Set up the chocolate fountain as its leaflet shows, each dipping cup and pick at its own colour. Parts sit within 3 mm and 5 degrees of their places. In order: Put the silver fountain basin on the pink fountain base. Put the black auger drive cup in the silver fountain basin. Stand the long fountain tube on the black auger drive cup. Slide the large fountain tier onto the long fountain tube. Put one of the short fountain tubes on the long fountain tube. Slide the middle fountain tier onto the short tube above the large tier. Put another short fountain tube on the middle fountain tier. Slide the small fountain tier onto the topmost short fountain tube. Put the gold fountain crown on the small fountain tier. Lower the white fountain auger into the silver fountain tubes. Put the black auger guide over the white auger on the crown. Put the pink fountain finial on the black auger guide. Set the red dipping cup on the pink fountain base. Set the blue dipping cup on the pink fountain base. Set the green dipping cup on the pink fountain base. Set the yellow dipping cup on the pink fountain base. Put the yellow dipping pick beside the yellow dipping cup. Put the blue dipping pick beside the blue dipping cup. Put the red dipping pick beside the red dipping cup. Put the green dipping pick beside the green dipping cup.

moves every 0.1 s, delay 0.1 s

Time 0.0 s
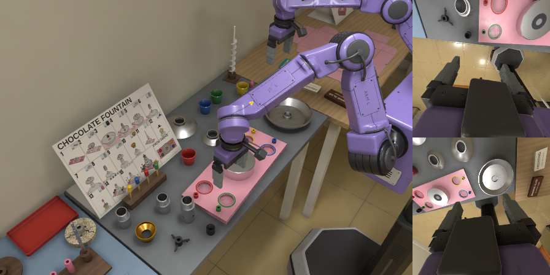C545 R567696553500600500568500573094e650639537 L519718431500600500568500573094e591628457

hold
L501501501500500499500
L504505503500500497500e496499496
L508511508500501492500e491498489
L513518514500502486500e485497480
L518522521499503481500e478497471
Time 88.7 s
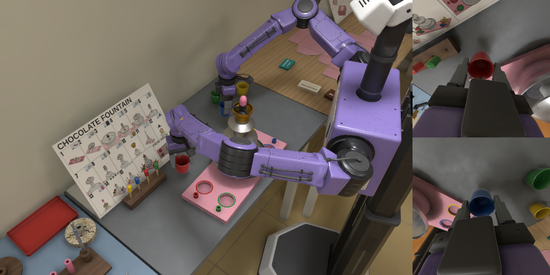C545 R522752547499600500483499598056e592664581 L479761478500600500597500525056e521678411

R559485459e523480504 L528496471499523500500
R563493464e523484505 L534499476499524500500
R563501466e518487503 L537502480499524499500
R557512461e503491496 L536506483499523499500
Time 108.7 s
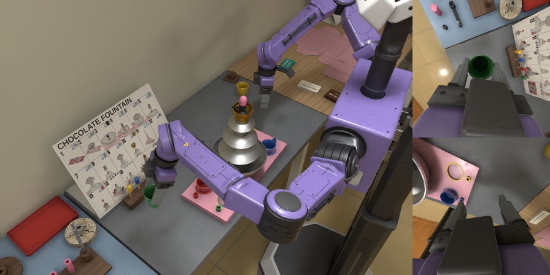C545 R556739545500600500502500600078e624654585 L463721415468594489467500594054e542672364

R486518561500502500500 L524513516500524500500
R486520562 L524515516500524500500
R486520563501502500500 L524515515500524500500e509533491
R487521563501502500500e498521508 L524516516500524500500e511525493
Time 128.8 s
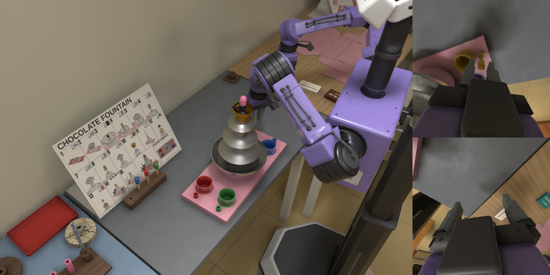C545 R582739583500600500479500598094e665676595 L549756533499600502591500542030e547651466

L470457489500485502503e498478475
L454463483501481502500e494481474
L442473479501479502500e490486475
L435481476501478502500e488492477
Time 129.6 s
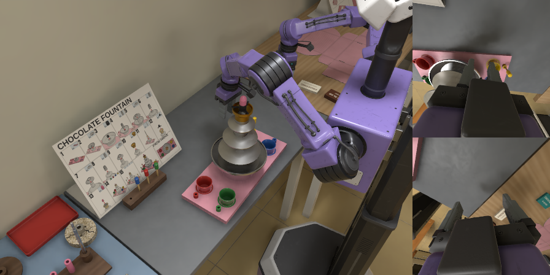C545 R582739583500600500479500598094e665676595 L517738521493600501565503576033e542642451

L434494468501478504500e487504485
L435495465501478504500e487504485
L437495462500478504500e487505485
L439495460500478503500
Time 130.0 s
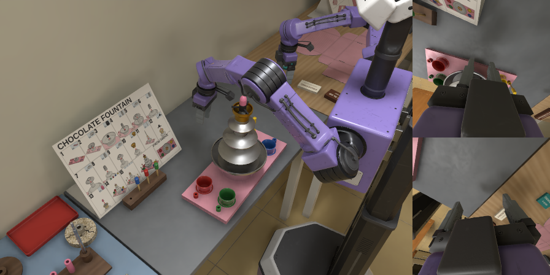C545 R582739583500600500479500598094e665676595 L494736511490599500544504590033e538643446

L441496457500478503500
L443497454501478503500
L445498450501478504500
L448498448501478504500
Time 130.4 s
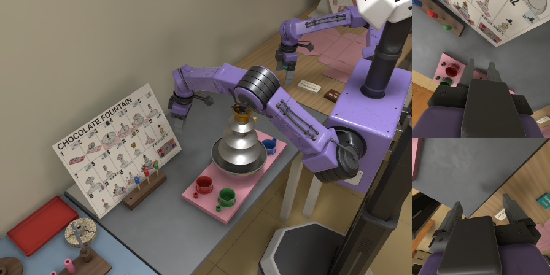C545 R582739583500600500479500598094e665676595 L475735496487599498520505598033e533645441

L450499446500478504500e487508481
L452501445500478503500
L453505445500478503500
L453510444501478503500
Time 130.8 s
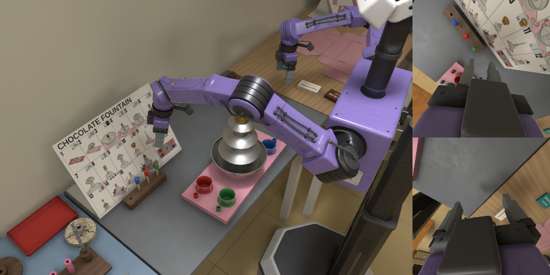C545 R582739583500600500479500598094e665676595 L458735478484599495494504600033e529648434

L456518447501478504500
L460528452501478504500
L469534464500481503500
L480534477500485502500
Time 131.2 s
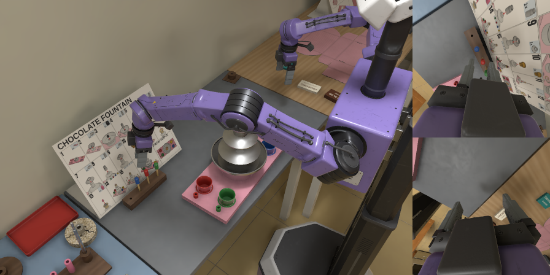C545 R582739583500600500479500598094e665676595 L444741461483598492469503595033e524655430

L490526489500490502500
L497515497
R501500500
hold
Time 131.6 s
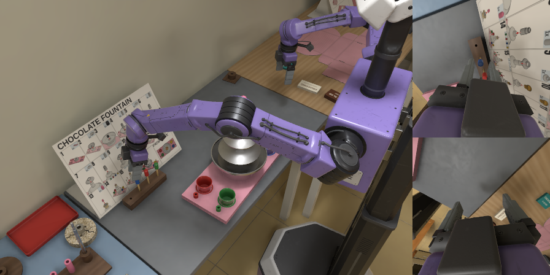C545 R582739583500600500479500598094e665676595 L440749456482598489458502591033e521662431

hold
hold
L500510500500500499500
L501520500
L502527500
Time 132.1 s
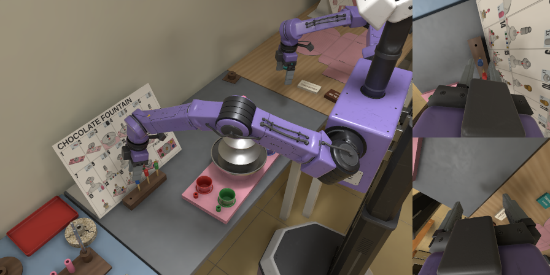C545 R582739583500600500479500598094e665676595 L440750457482598489458502591033e521662432

L501526500
L501518500
hold
L501502500500500500500
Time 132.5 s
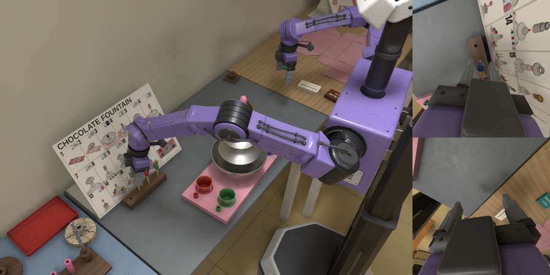C545 R582739583500600500479500598094e665676595 L441758457483598489458503591033e519666433

hold
L500499500500500500467
hold
hold
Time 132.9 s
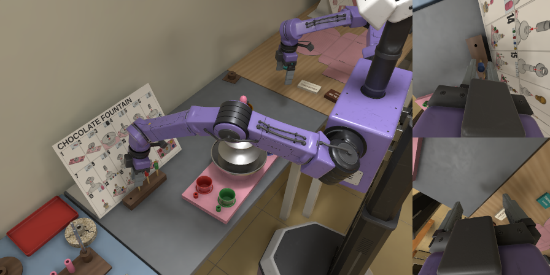C545 R582739583500600500479500598094e665676595 L441759457483598489458503591014e519667433

hold
L500500500
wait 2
L499490500
L499478500e502490494
L498465500500502500500
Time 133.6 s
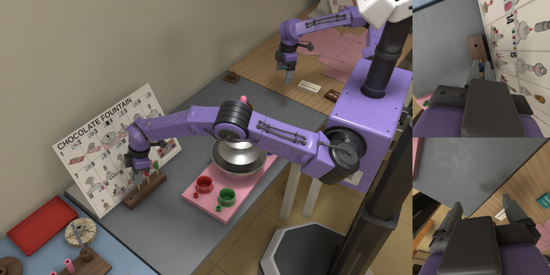C545 R582739583500600500479500598094e665676595 L441758457483598489458502591014e519667433

L499457500500505500500
L501447502500510500500
L503438505500513500500
L508433511500516500500
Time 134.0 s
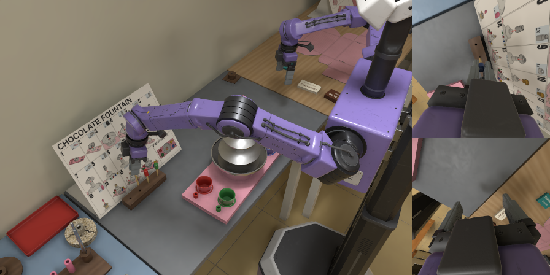C545 R582739583500600500479500598094e665676595 L440743457482598491464502593014e521660430

L513434518500517500500
L520439528500517500500
L527447537500517500500e519473499
L533458545500517500500
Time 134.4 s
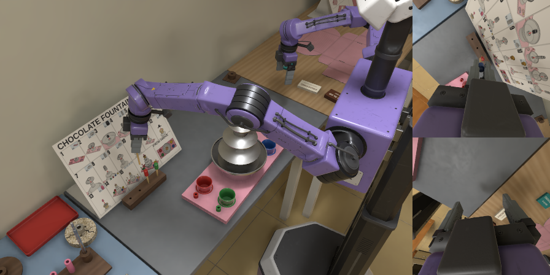C545 R582739583500600500479500598094e665676595 L445721464480598495483502598014e527649427

L538470551500518500500
L541481555500518500500
L543489558501518500500
L544495558501517500500
